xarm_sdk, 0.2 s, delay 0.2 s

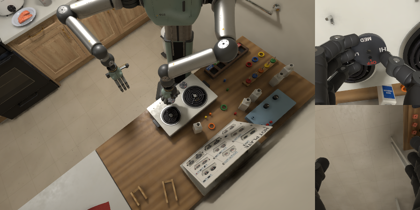R 388 -344 182, 0 0 -100, 78 62 0, 115, tips 0 -67 145, 23 66 147, 0 66 147, -23 66 147. L 476 1 143, 1 2 -100, -49 87 1, 34, tips 0 26 143, 23 -21 147, 0 -26 145, -23 -17 146. Base. Camera 964 122 1204, -38 -17 -91, -13 98 -13
right.set_servo_cartesian([388.0, -343.7, 182.5, 179.9, 0.0, 128.6])
right.set_gripper_position(773)
right.move_thumb(0.0, -66.7, 144.8)
right.move_index(23.0, 65.5, 146.7)
right.move_middle(0.0, 65.7, 146.7)
right.move_ring(-23.0, 65.5, 146.9)
left.set_servo_cartesian([475.6, 0.5, 143.5, 179.4, 0.8, -150.4])
left.set_gripper_position(231)
left.move_thumb(0.0, 26.0, 143.1)
left.move_index(23.0, -20.7, 146.5)
left.move_middle(0.0, -26.0, 145.3)
left.move_ring(-23.0, -16.6, 146.1)
base.move(0.0, 0.0, 0.0)

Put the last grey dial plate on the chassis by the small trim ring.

right.set_servo_cartesian([387.8, -343.6, 182.5, 179.9, 0.0, 128.6])
right.set_gripper_position(775)
right.move_thumb(0.0, -66.8, 144.7)
right.move_index(23.0, 64.9, 146.6)
right.move_middle(0.0, 66.3, 146.9)
right.move_ring(-23.0, 64.6, 146.8)
left.set_servo_cartesian([482.3, -75.4, 125.5, 179.8, 0.9, -150.4])
left.set_gripper_position(133)
left.move_thumb(0.0, -4.2, 129.8)
left.move_index(23.0, -2.1, 139.7)
left.move_middle(0.0, -12.2, 141.5)
left.move_ring(-23.0, 0.2, 139.3)
base.move(0.1, -0.1, 0.0)
